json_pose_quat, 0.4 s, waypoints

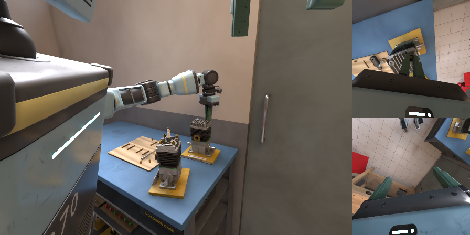R 358 -74 533, 0 0 -100, 0 100 0, 110. L 513 578 214, -1 1 -100, 32 -95 -1, 9. Base. Camera 236 -255 489, 12 95 -30, 99 -14 -4
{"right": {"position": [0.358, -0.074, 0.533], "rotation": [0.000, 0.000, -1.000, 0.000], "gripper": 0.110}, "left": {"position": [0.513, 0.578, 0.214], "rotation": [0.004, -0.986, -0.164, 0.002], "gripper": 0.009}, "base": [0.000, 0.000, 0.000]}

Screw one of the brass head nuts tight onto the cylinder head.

{"right": {"position": [0.358, -0.075, 0.533]}, "left": {"position": [0.513, 0.578, 0.215], "rotation": [0.004, -0.991, -0.130, 0.002], "gripper": 0.024}}
